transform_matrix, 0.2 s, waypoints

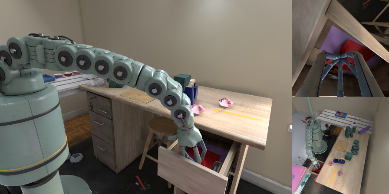R 408 -614 28, 30 -17 -94, 89 -31 34, 2, tips 0 -9 193, 10 -3 193, 4 6 194, -3 4 194, -7 -2 194. Camera -151 -786 523, 74 58 -34, 62 -78 0
matrix: 0.350 0.889 0.296 0.408 0.935 -0.311 -0.170 -0.614 -0.059 0.336 -0.940 0.028; gripper: 0.002; thumb: 0.000 -0.009 0.193; index: 0.010 -0.003 0.193; middle: 0.004 0.006 0.194; ring: -0.003 0.004 0.194; little: -0.007 -0.002 0.194

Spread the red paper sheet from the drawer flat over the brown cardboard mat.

matrix: 0.350 0.887 0.302 0.406 0.935 -0.313 -0.165 -0.614 -0.052 0.340 -0.939 0.036; gripper: 0.000; thumb: 0.000 -0.002 0.190; index: -0.002 0.001 0.188; middle: -0.004 -0.005 0.188; ring: 0.005 -0.006 0.189; little: 0.005 0.002 0.188
